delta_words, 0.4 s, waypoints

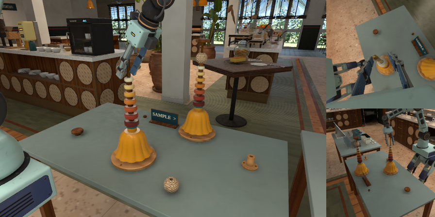R -128 153 740, -44 84 32, 60 0 80, 54. Base. Camera 524, 0 38 93, 100 0 0

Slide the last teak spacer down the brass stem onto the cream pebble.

R left 39 up 53 away 61 tipaway 1 cw 9 tipleft 1 B500500500
